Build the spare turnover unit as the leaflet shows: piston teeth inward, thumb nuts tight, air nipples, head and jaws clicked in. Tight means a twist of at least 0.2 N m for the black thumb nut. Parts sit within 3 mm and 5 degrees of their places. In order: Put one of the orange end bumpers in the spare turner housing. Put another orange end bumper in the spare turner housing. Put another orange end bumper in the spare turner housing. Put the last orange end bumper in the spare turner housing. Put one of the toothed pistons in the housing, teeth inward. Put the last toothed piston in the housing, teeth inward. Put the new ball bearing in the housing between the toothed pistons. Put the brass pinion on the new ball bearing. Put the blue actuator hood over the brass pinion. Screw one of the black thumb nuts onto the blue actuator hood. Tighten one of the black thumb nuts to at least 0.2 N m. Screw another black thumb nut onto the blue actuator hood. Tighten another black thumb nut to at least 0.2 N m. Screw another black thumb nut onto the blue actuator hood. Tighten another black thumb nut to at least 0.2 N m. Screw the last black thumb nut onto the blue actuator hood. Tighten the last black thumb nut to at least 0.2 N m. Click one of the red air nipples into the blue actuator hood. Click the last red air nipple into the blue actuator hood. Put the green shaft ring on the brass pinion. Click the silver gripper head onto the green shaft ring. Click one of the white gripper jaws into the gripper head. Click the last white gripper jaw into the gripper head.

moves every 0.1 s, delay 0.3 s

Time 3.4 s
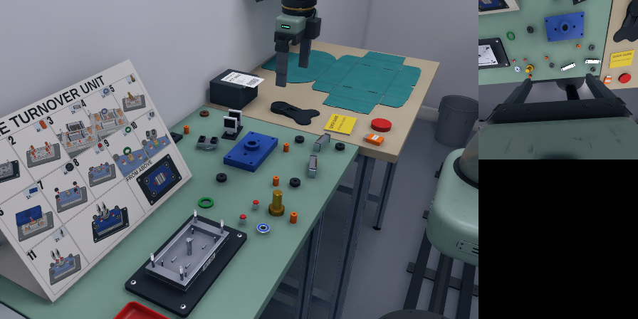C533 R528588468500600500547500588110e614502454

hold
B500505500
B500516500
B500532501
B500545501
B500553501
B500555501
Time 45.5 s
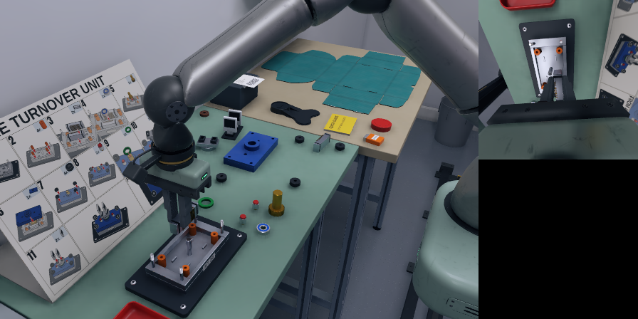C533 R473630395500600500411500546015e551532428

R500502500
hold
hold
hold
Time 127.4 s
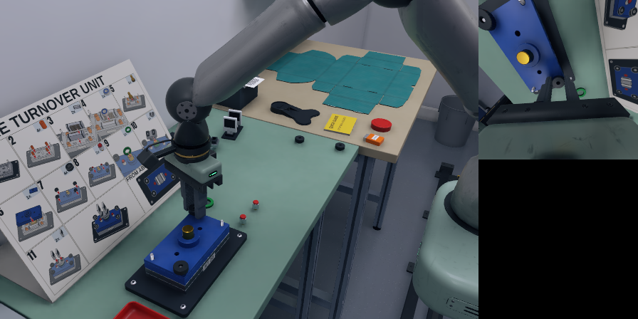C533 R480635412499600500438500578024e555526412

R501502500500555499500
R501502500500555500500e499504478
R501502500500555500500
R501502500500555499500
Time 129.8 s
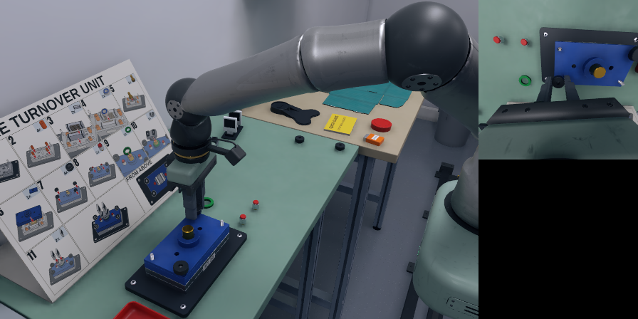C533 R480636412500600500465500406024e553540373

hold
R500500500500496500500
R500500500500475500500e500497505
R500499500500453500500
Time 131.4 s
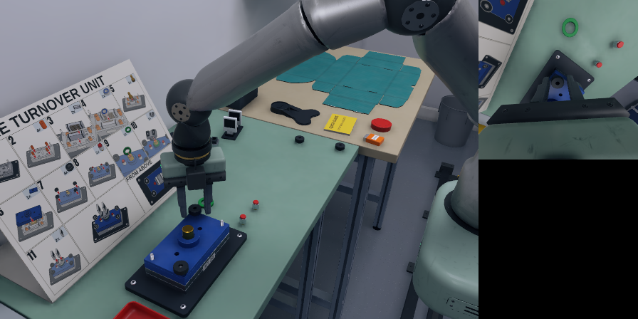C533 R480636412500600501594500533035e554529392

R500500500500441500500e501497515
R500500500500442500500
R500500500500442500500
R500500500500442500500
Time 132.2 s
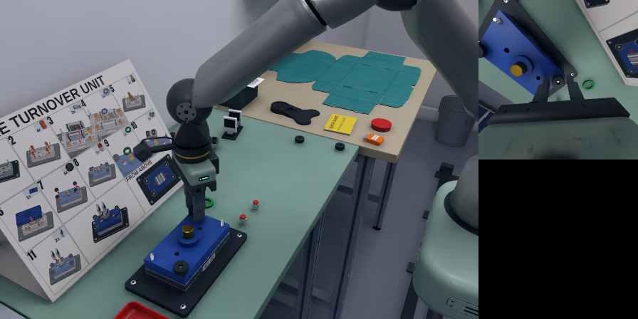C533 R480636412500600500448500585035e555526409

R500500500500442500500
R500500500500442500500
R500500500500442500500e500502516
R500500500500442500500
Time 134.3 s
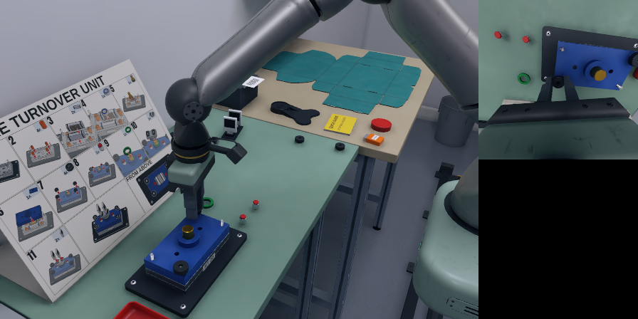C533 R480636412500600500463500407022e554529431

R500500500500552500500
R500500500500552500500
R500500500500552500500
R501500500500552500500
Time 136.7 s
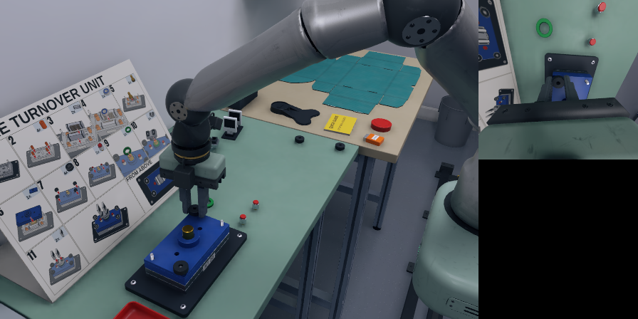C533 R480636412500600500591500458022e554531387

R500501500500551500500
R500501500500551500500
R500501500500552500500
R500501500500549500500
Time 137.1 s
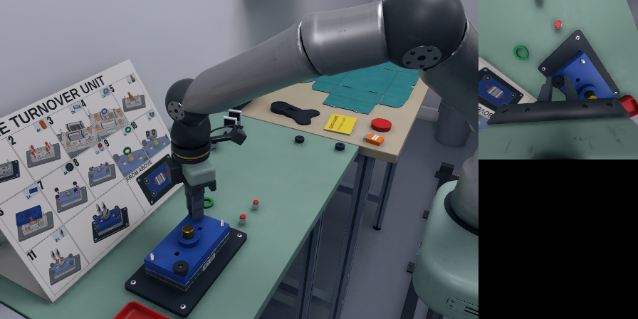C533 R480636412500600500534500406022e553536380

R500501500500530500500
R500500500500510500500
hold
hold
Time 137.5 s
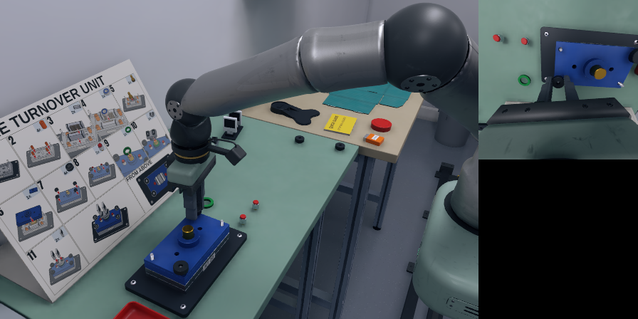C533 R480636412500600500463500407022e553540373

R500500500500500500515
R500500500500500500513
hold
hold
R500501500500496500500
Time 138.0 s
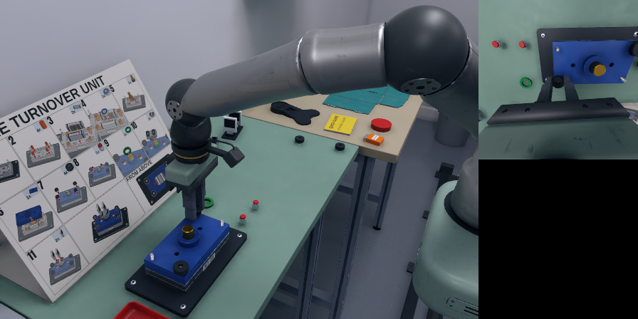C533 R480636412500600500459500409022e553541373

R500501500500475500500
R500500501500453500500e501491511
R500499501500443500500
R500499500500441500500
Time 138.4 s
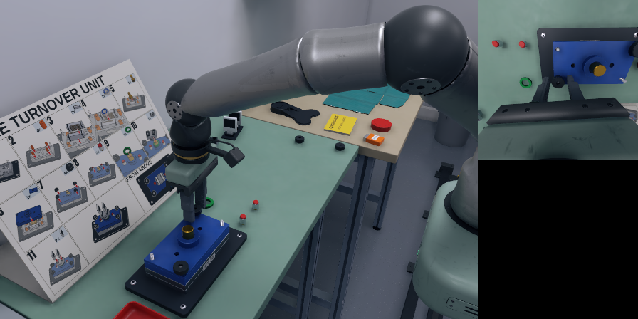C533 R480636412500600500462500408035e553541373

R500499500500441500500
R500500500500442500500
R500500500500442500500
R500500500500441500500
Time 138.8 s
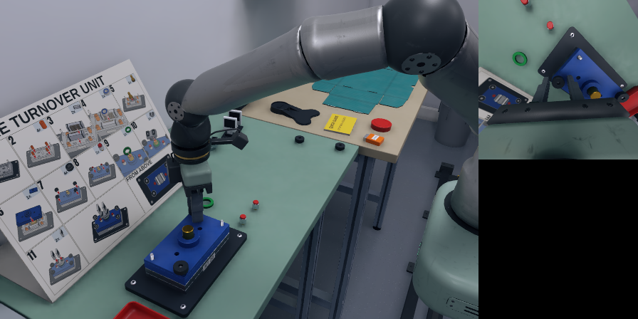C533 R480636412500600500539500408035e553536379

R500500500500441500500
R500499500500441500500e501493517
R500499500500441500500
R500500500500441500500
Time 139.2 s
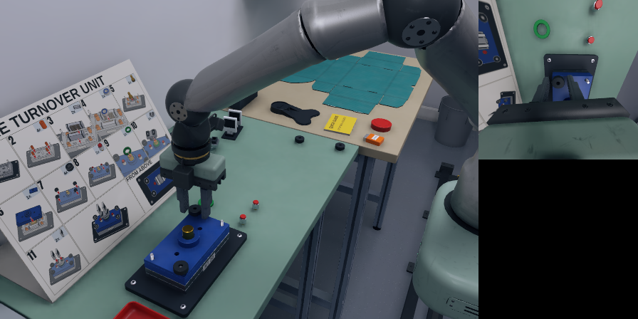C533 R480636412500600501596500473035e554531388

R500501500500442499500
R500500500500442499500
R500499500500441500500
R500500500499441500500
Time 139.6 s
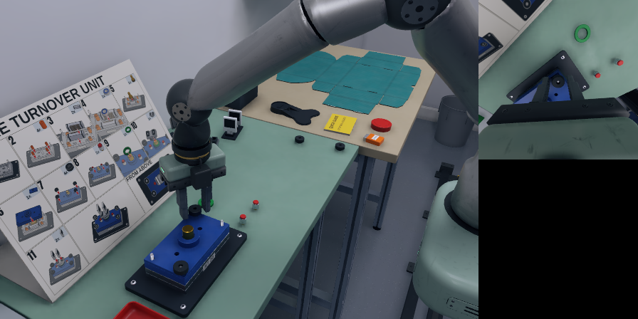C533 R480636412499600501581500559035e554528396

R500500500500441500500e500498517
R500500500500441500500
R501499500500442500500
R500500501500442500500
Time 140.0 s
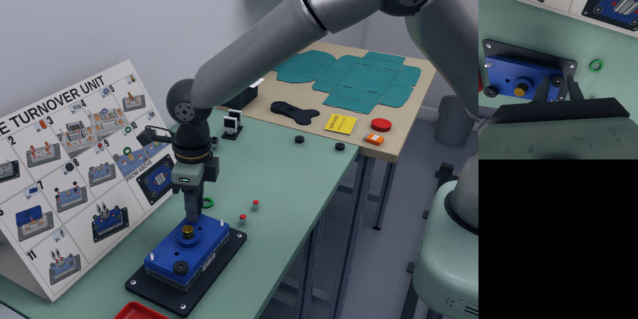C533 R480636412500600500505500600035e554526405

R500500500500441500500
R500500499500441500500
R500500500500441500500
R500500500500442500500e499502515
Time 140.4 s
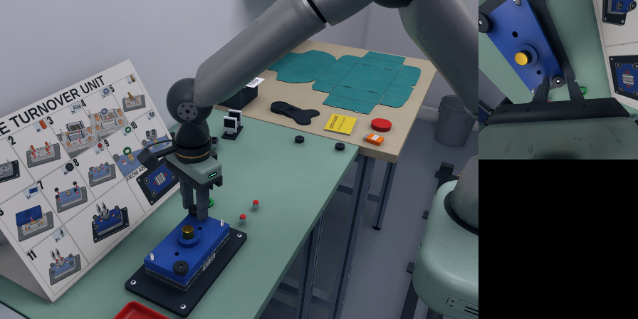C533 R480636412500600500425500566035e555526413

R500500500500441500500
R500500500500441500500
R500500501500442500500
R500500500500446500500
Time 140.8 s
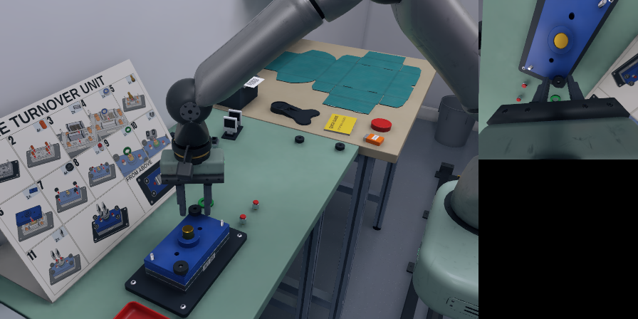C533 R480636412500600500401500483035e554526421

R500500499500466500500
R500500500500488500465
hold
hold
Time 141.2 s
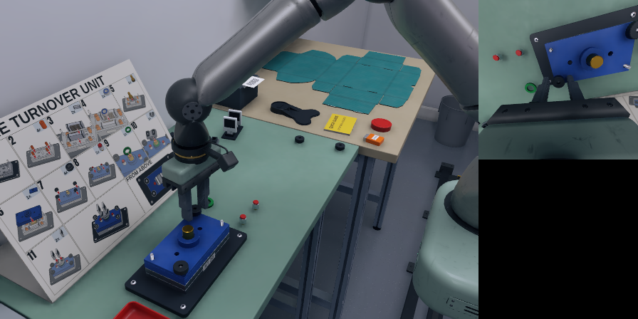C533 R480636412500600500442500419035e554528429

hold
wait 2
R500500500500523500500
R500500500500547500500
R500500500500555500500
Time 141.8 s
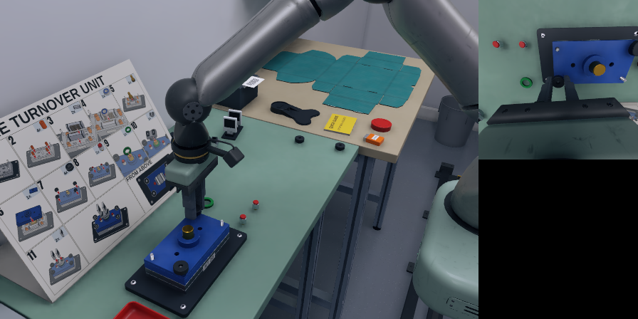C533 R480636412500600500459500409022e554528430

R500500500500555500500
R500500500500555500500e501497480
R501500500500554500500
R501500500500555500500
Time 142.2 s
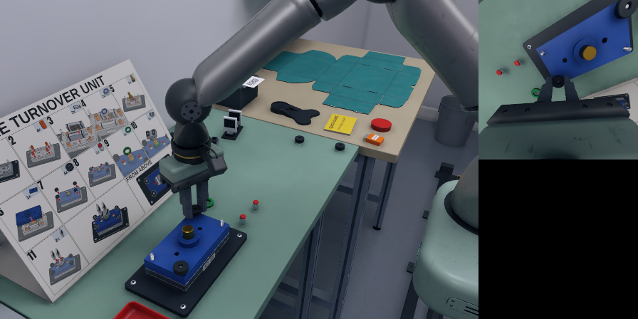C533 R480636412500600500423500436022e554527425

R501500500500555500500
R501500500500554500500
R501500500500554500500
R501500500500555500500
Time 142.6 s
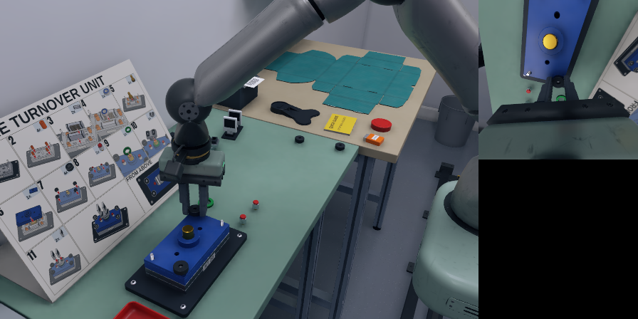C533 R480636412500600500403500524022e555526417

R501500500500555499500
R501500500500555499500e499502479
R501500500500555500500
R501501500500555500500
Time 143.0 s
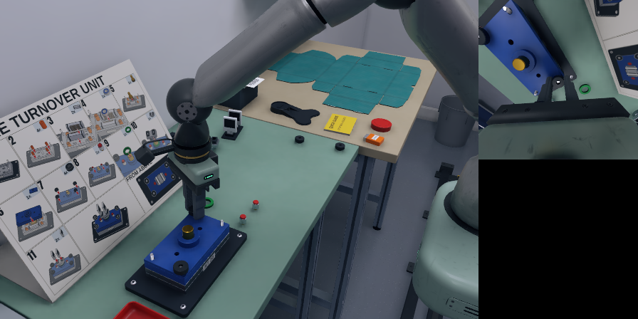C533 R480636412499600500444500583022e555526410

R501501500500555500500
R501501500500555500500
R501501500500554500500
R501501500500554500500
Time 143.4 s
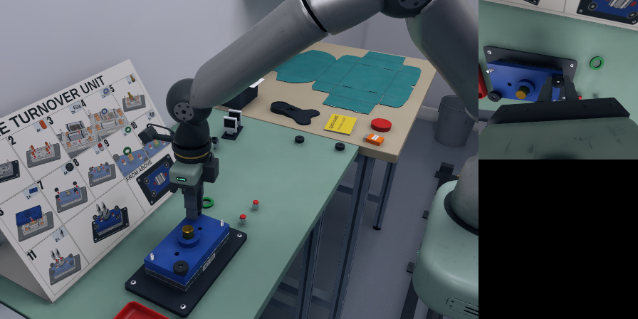C533 R480636412499600500534500594022e555527401

R501501500500555500500
R501501500500555500500e498508480
R501501500500555500500
R501501500500555500500
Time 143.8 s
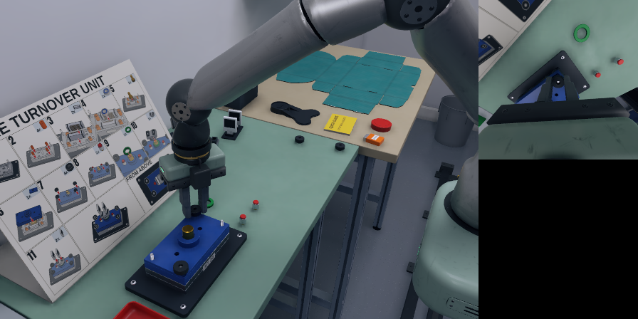C533 R480636412500600500592500538022e554529394

R501501500500554500500
R501501500500554500500
R501501500500555500500
R500501500500555500500e498513481
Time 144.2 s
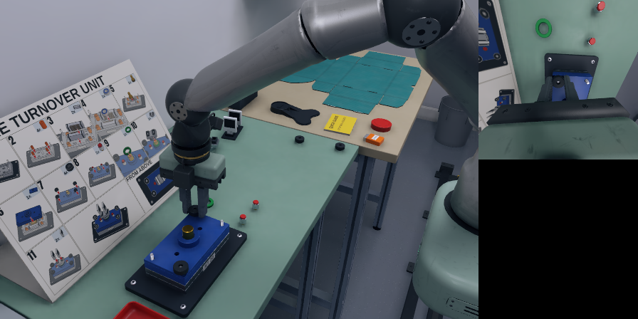C533 R480636412500600500590500456022e554532386

R500501500500555499500
R500501500500555500500
R500501500500551500500
R500501500500531500500
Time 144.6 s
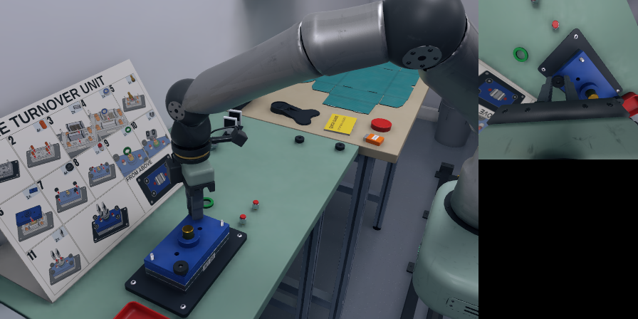C533 R480636412500600500538500408022e553536378

R500501500500511500500
hold
hold
R500501500500500500514
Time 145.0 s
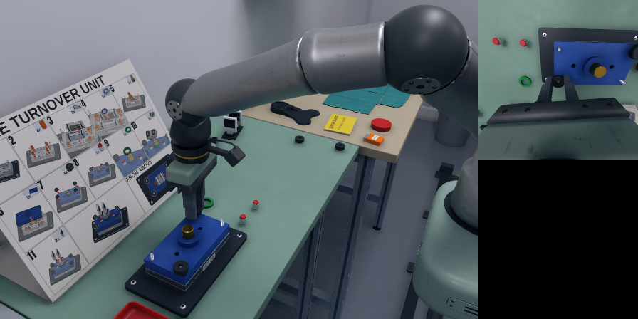C533 R480636412500600500461500408022e553541373

R500501500500500500513
hold
hold
R500499500500496500500
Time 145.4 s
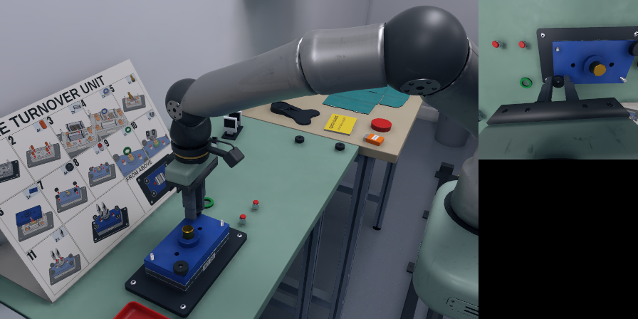C533 R480636412500600500459500409022e553541373

R500499500500475500500
R500500501500453500500e501491511
R500500501500443500500
R500500500500441500500
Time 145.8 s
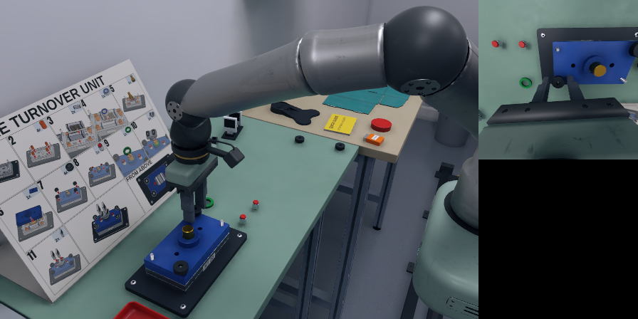C533 R480636412500600500461500408035e553541373

R500499500500441500500
R500500500500441500500
R500500500500441500500
R500500500500441500500
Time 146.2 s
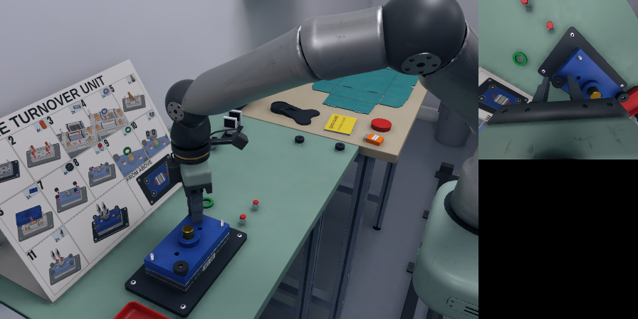C533 R480636412500600500539500408035e553536379

R500500500500442500500e501492517
R500500500500442500500
R500500500500441500500
R500499500500441500500
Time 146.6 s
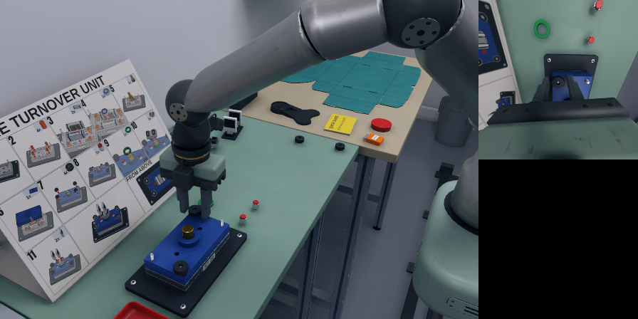C533 R480636412500600501596500473035e554531388

R500500500500442499500
R500500500500442499500
R500500500500441500500e501497517
R501500500499441500500
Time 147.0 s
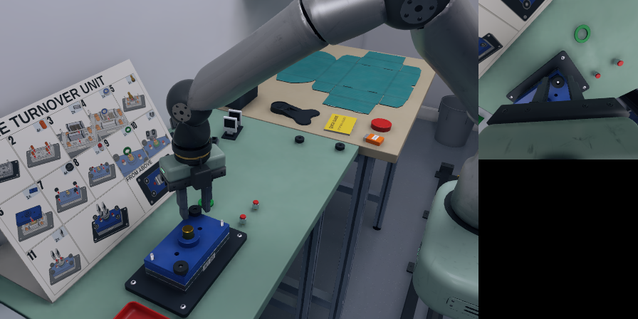C533 R480636412499600501581500559035e554528396

R500500499500441500500
R499500501500442500500
R500500500500442500500
R500500500500441500500
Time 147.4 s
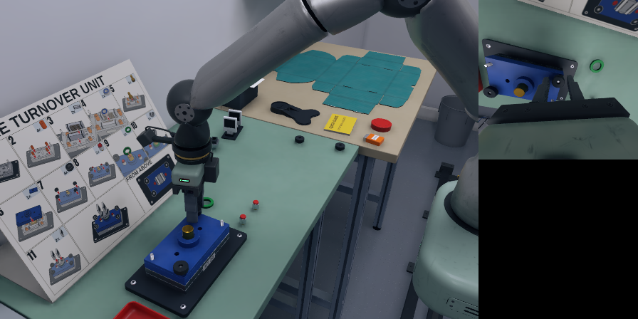C533 R480636412500600500505500600035e555526404

R500500500500441500500
R500500500500442500500e499501515
R500500500500442500500
R501500499500441500500
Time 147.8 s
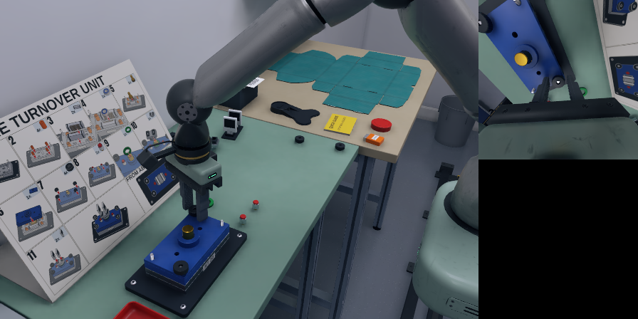C533 R480636412499600500425500566035e555526413

R500500501500441500500
R500500500500441500500
R500500500500442500500
R500500500500446500500
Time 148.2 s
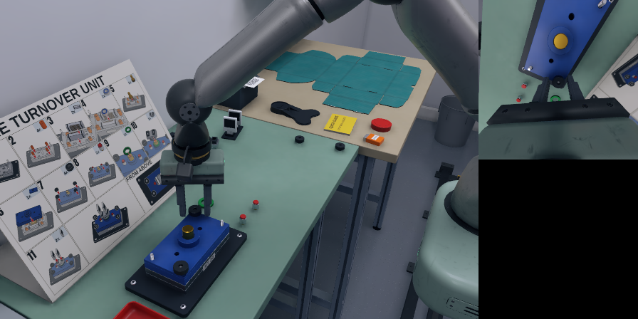C533 R480636412500600500401500483035e554526420

R500500500500466500500
R500500500500488500465
hold
hold
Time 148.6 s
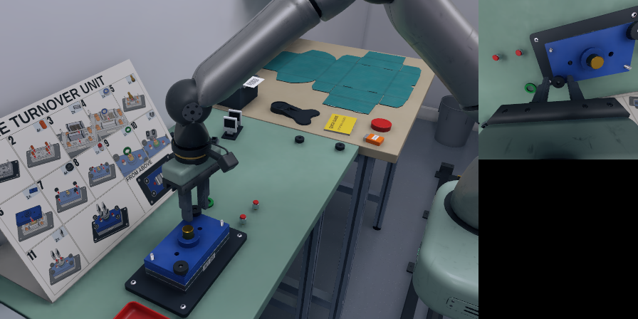C533 R480636412500600500450500414035e554528429

hold
hold
hold
hold
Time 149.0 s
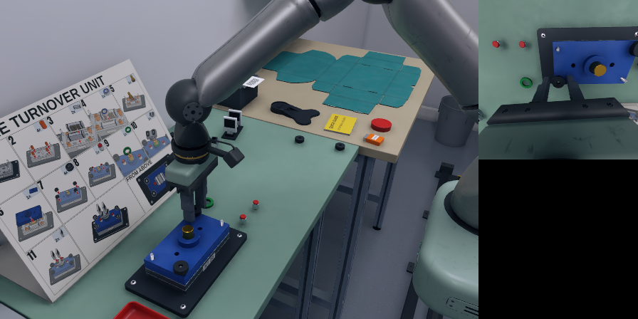C533 R480636412500600500459500409035e554529430

hold
R500500500500523500500
R500500500500545500500
R500500500500552500500
R500500500500552500500e500496480
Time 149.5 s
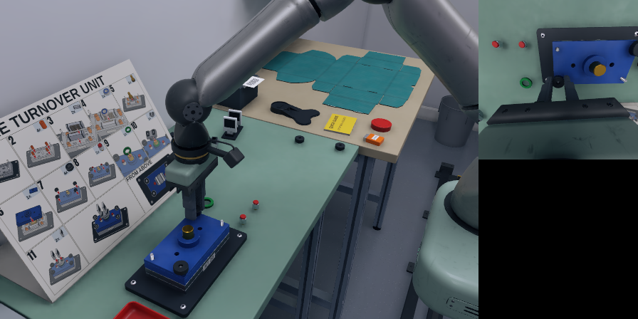C533 R480636412500600500455500411022e554529430

R500500500500552500500
R500501500500552500500
R501501500500552500500
R501501500500552500500
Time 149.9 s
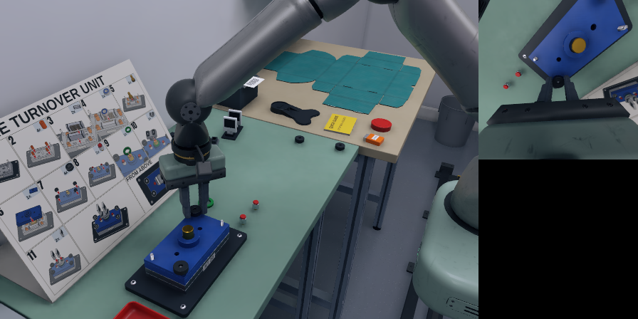C533 R480636412500600500409500459022e554527423

R501501500500552500500
R501501500500553500500
R501501500500553499500
R501501500500552499500
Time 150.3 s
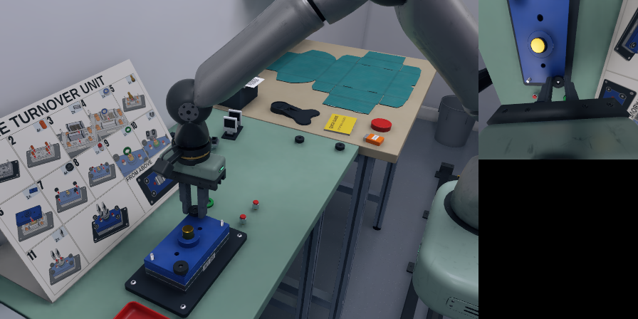C533 R480636412499600500411500546022e554526416

R501501500500552500500e499502480
R501501500500552500500
R501501500500552499500
R501501500500552499500
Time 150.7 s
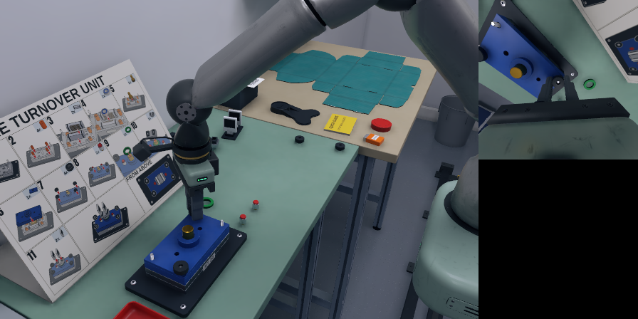C533 R480636412499600500471500596022e554526409

R501501500500552500500
R501501500500553500500
R501501500500552500500
R501501500500552500500
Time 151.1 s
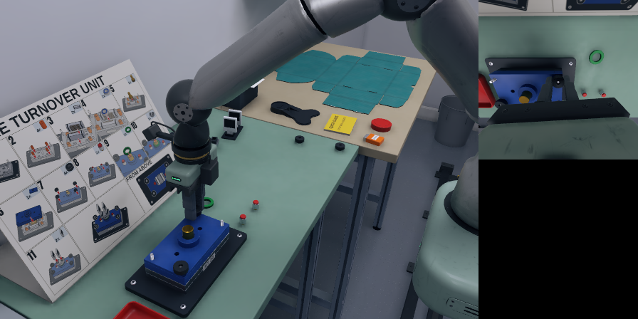C533 R480636412499600500548500588022e554527401

R501501500500552500500e498507480
R501501500500552500500
R501501500500552500500
R501501500500552500500
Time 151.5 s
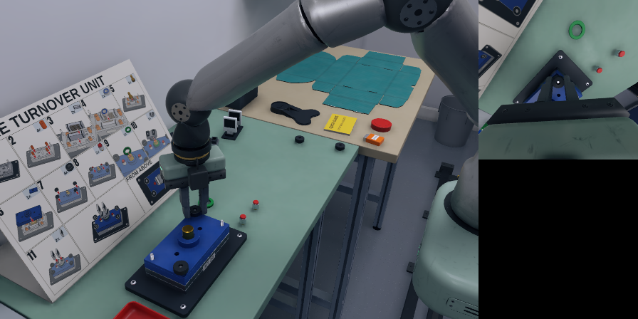C533 R480636412500600500596500526022e554529394

R501501500500553500500
R501501500500553500500
R501501500500552500500
R500501500500551499500
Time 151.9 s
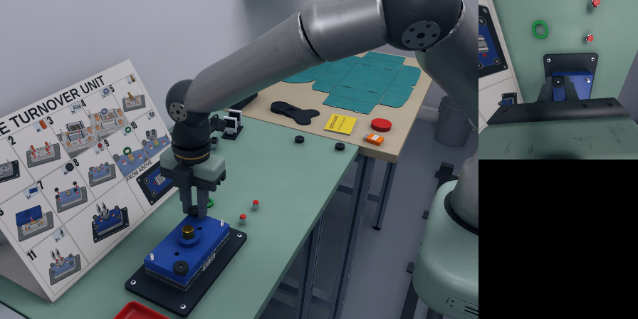C533 R480636412500600500586500449022e554532386

R500501500500546499500e498513484
R500501500500539500500
R500501500500532500500
R500501500500525500500
